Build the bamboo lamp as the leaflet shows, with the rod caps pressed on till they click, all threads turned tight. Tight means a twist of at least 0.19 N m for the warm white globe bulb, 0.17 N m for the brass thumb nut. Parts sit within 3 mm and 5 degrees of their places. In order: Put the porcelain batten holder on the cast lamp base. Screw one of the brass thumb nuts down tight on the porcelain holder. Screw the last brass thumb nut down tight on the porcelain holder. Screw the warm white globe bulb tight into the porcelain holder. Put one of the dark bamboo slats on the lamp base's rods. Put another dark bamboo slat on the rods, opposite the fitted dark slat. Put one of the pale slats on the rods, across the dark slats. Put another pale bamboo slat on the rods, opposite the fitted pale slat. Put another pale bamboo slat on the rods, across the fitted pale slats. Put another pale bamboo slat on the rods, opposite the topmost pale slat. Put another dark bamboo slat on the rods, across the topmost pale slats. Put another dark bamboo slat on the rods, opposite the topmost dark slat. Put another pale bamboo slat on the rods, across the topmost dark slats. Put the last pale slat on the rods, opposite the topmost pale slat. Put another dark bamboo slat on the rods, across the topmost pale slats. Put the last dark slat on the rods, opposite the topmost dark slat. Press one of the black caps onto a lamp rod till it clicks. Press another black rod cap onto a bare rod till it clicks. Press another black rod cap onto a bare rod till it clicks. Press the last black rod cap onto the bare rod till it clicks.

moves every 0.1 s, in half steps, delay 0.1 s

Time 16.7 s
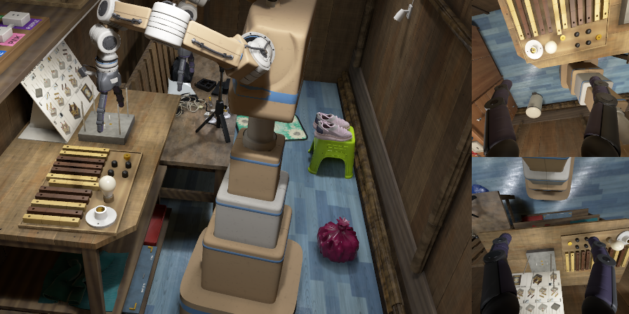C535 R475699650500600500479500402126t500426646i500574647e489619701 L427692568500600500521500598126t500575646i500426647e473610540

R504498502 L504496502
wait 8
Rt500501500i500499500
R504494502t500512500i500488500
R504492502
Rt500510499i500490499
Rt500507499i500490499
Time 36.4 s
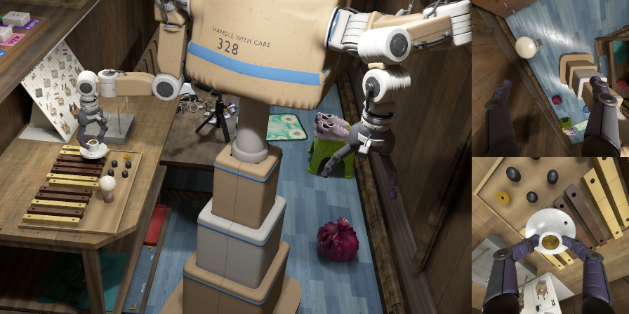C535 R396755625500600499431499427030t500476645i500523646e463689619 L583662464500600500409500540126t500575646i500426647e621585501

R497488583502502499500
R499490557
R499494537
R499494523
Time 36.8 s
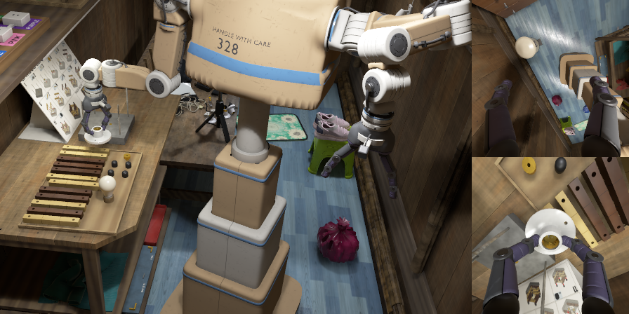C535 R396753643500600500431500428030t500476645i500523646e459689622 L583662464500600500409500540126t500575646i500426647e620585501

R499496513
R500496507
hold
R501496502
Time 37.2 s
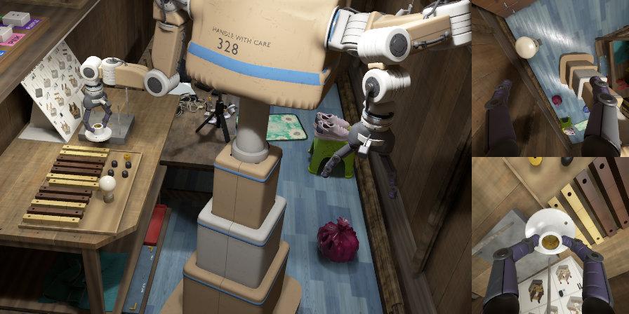C535 R396753646500600500431500428030t500476645i500523646e458689623 L583662464500600500409500540126t500575646i500426647e620585501

hold
hold
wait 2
R501496519
R502494540500502500500
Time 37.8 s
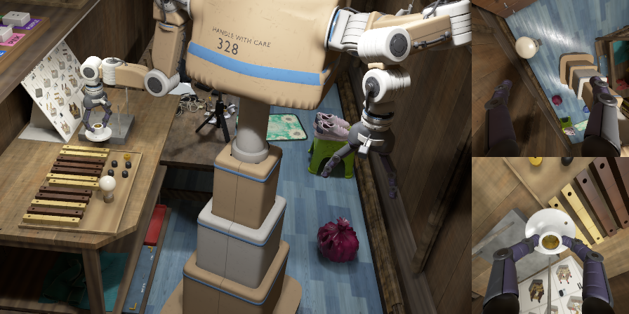C535 R396753646500600500431500428030t500476645i500523646e458689623 L583662464500600500409500540126t500575646i500426647e620585501

R502492565
R503492584500502500500
R501494595
R502496592501502502500
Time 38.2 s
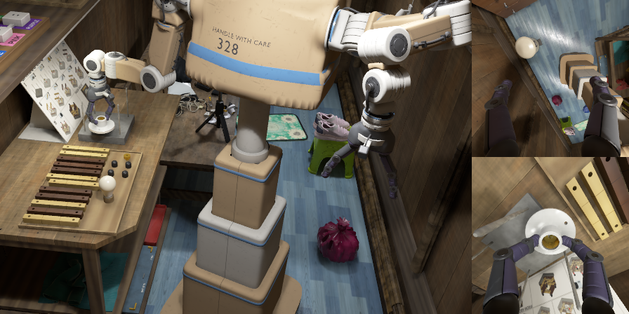C535 R396752660500600500430500429030t500476645i500523646e454688627 L583662464500600500409500540126t500575646i500426647e621585501

R502498579501502502500
R502500558
R501502539
R502502523500502500500
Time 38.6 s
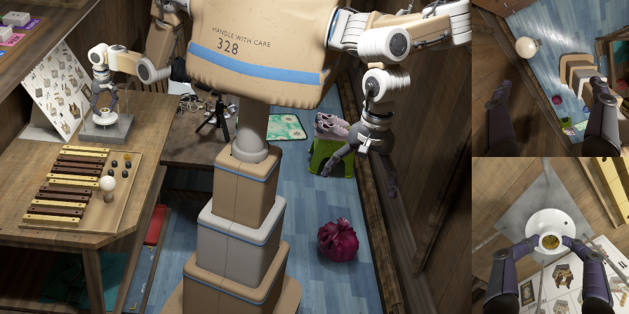C535 R396753675500600500429500430030t500476645i500523646e450685636 L583662464500600500409500540126t500575646i500426647e620585501

R502500516
R503498510
hold
hold
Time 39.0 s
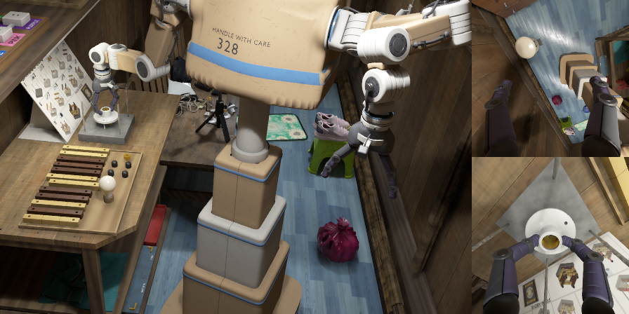C535 R396753678500600500428500430030t500476645i500523646e448684638 L583662464500600500409500540126t500575646i500426647e620585501

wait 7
R504498502
hold
hold
hold
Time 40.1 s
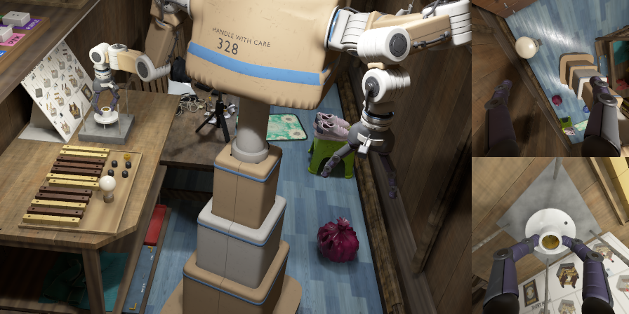C535 R396754678500600500428500430030t500476645i500523646e449684638 L583662464500600500409500540126t500575646i500426647e620585501

R501498502
R503504500
R504508502
R504508502
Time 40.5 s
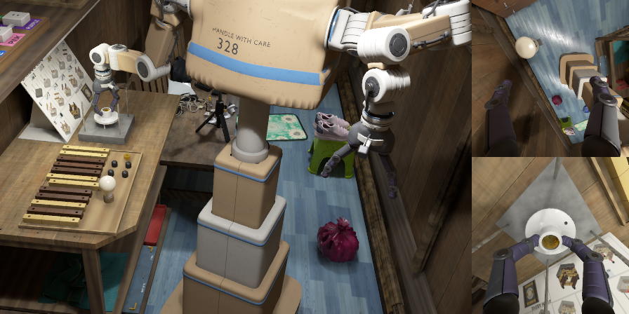C535 R396755678500600500428500430030t500476645i500523646e449684638 L583662464500600500409500540126t500575646i500426647e620585501

R501506502
R501506502
R501508502
R501508502
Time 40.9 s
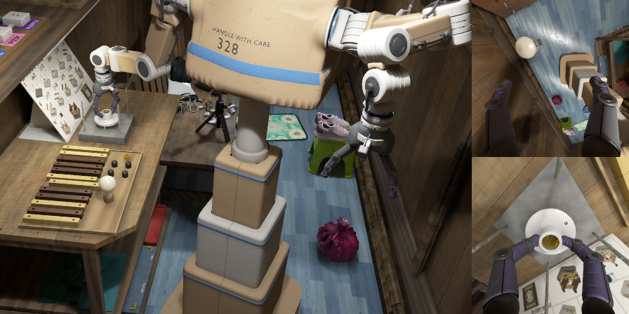C535 R396757678500600500428500430030t500476645i500523646e449684639 L583662464500600500409500540126t500575646i500426647e620585501

R501506502
R501506502
R503506500
R503506500
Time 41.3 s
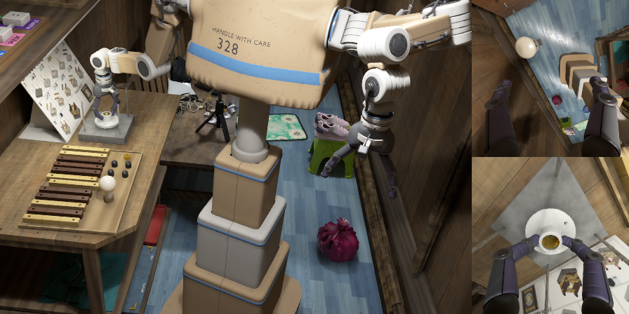C535 R396759678500600500428500430030t500476645i500523646e449684640 L583662464500600500409500540126t500575646i500426647e620585501

R501508502
R501508502
R501506502
R503504500
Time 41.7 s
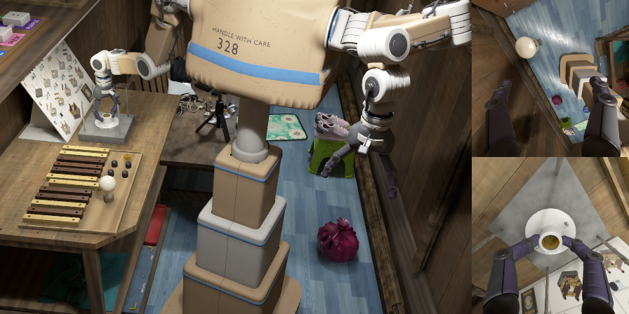C535 R396761678500600500428500430030t500476645i500524646e448683641 L583662464500600500409500540126t500575646i500426647e620585501

R501496502
hold
R501498502
hold
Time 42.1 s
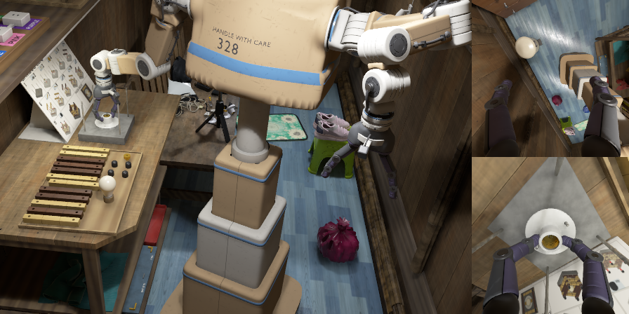C535 R396761678500600500428500430030t500476645i500523646e449683641 L583662464500600500409500540126t500575646i500426647e620585501

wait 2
Rt500513496i500481494
Rt500501500i500498500
Rt500498500i500502500
Rt500496500i500503500
Rt500496500i500504500
hold
Rt500498500
Ri500502500
Rt500499500
Rt500499500
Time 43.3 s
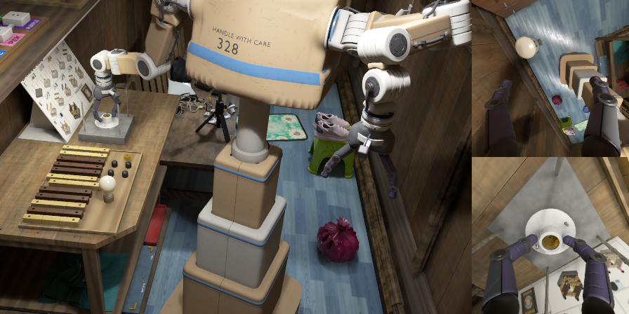C535 R396761678500600500428500430043t500470646i500530646e449683641 L583662464500600500409500540126t500575646i500426647e620585501

R501496502
R501492502
R503490500
hold
hold
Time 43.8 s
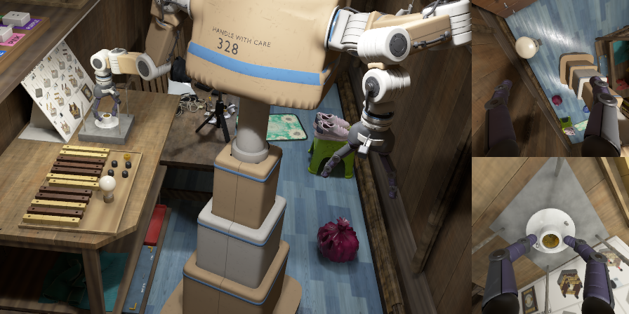C535 R396760678500600500428500430044t500469646i500530646e449684640 L583662464500600500409500540126t500575646i500426647e620585501

hold
R500480503
R501464502
R501460502
R503464500
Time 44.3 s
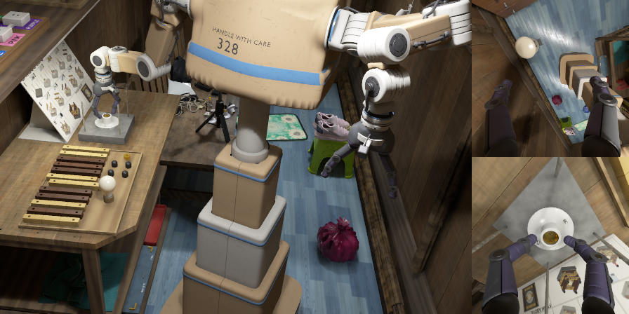C535 R396756678499600500428500430044t500469646i500530646e449684639 L583662464500600500409500540126t500575646i500426647e620585501

R501476502
hold
hold
hold
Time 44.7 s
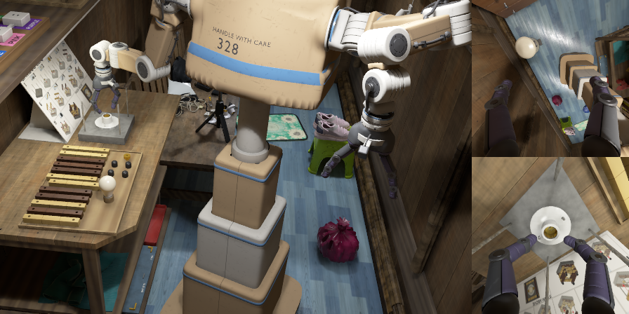C535 R396751678499600500428500430044t500469646i500530646e449684638 L583662464500600500409500540126t500575646i500426647e620585501

B502500500
B507502500
B514504500
B521506500
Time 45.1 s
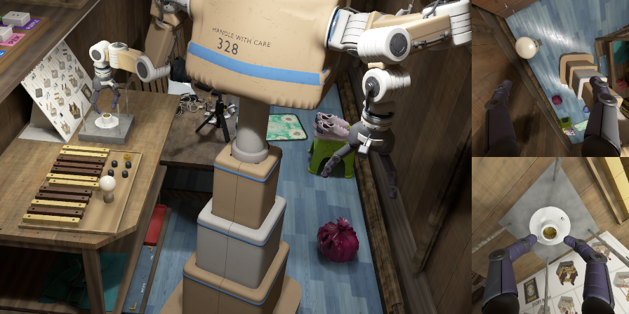C535 R396752677500600500428500430044t500469646i500530646e448684636 L583661463500600500409500540126t500575646i500426647e620585500

B528509501
B535511501
B539512501
B544513500
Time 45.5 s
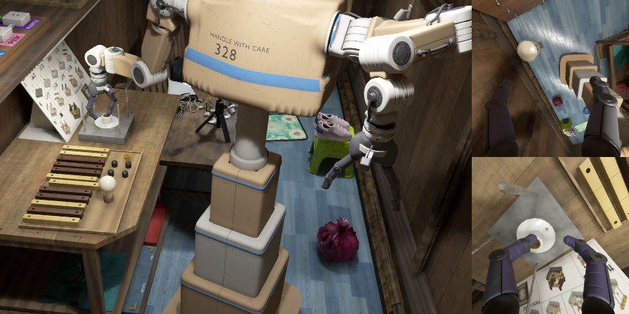C535 R395751665500600500428500430044t500469646i500530646e447684625 L582661452500600500408500540126t500575646i500426647e619585488

B546513500
B548514501
B549515501
B549514501
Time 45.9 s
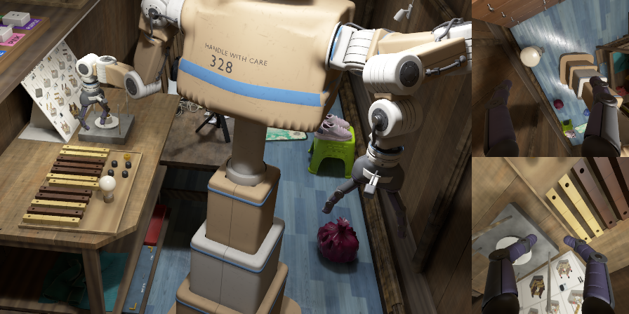C535 R392751645500600500429500430044t500469646i500530646e444684605 L579662432500600500408500540126t500575646i500426647e616585469

B545513501
B542513501
B537511500
B532509500
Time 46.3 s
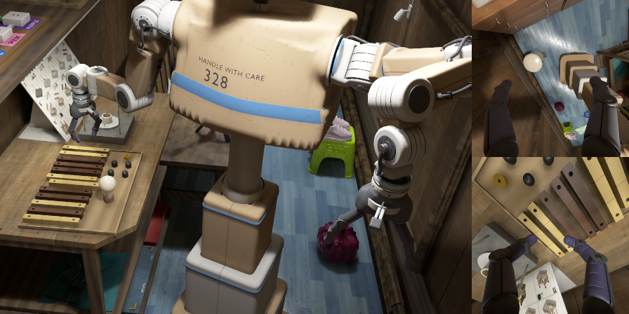C535 R389751624500600500429500430044t500469646i500530646e442684585 L577662411500600500408500540126t500575646i500426647e614585449

B526508500
B518506501
B511503501
hold
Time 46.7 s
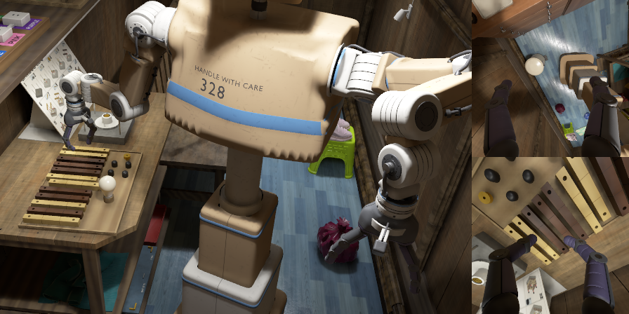C535 R388751613500600500429500430044t500469646i500530646e440684573 L576662400500600500408500540126t500575646i500426647e613585438

R501500504
hold
hold
hold
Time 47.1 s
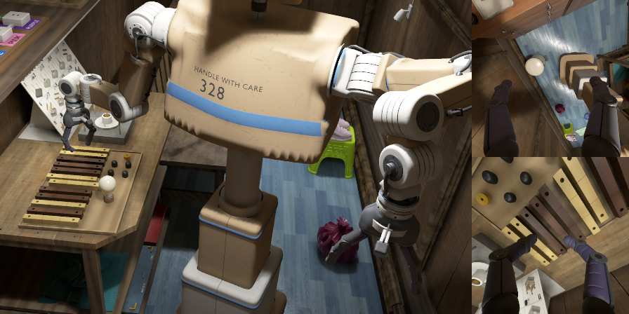C535 R388752612500600500429500430044t500469646i500530646e440684572 L576661400500600500408500540126t500575646i500426647e613585437

hold
hold
hold
R520504511500502500500t500503500i500497500
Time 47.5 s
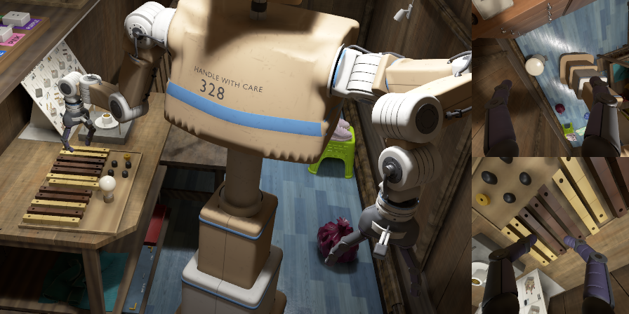C535 R388751612500600500429500430044t500469646i500530646e440684572 L576662399500600500408500540126t500575646i500426647e613585437

R542508522500506500500t500504500i500495500
R568516533500510500500t500504500
R587520544500514500500t500501500i500499500
R602526550500516500500t500507499i500490498
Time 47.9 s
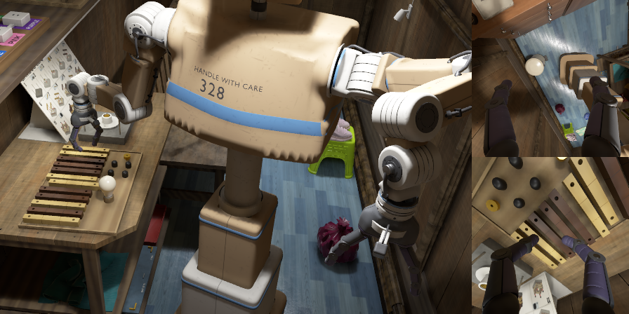C535 R395754616500600500426500433037t500473646i500526646e444685572 L576662399500600500408500540126t500575646i500426647e613585437

R605526551500516500500t500502500i500498500
R590522544500514500500t500506499i500490498
R569516535502512499500t500498501i500503501
R546512524502508499500
